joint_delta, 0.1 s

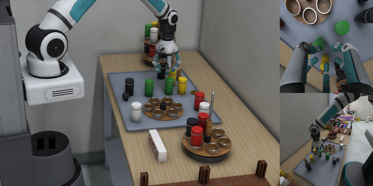R joints -20 44 86 0 49 -60, 634 208 124, 1 0 -100, 18 98 0, 52, tips 0 -34 146, 32 -10 147, 20 27 146, -20 28 146, -32 -11 146. Torso joints 719. Base. Camera -131 -1327 873, 34 82 -46, 93 -37 3

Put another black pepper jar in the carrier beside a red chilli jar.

R464553408505539537499i499500500m500500500r500500500l500500500 B500500500
